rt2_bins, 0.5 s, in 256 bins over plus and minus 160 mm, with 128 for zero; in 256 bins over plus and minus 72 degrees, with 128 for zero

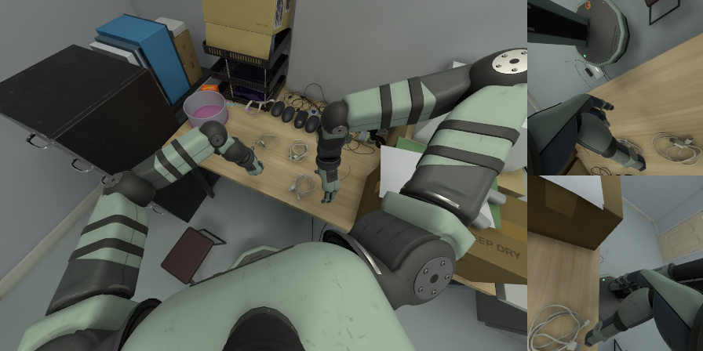R 289 -296 905, 25 0 -97, -97 -3 -25, 81, tips 12 -10 103, 18 90 104, 3 90 105, -10 90 102. L 479 -121 867, 66 -49 -58, 68 6 73, 60, tips 13 11 103, 13 -89 104, 6 -36 62, -8 -34 55. Camera 116 -24 1442, 45 -16 -88, -33 -94 0

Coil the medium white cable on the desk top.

1 128 128 128 128 128 128 0 128 128 128 128 128 128 128 128 128 128 128 128 128 128 128 128 128 128 63 128 128 128 128 128 128 128 128 128 128 128 128
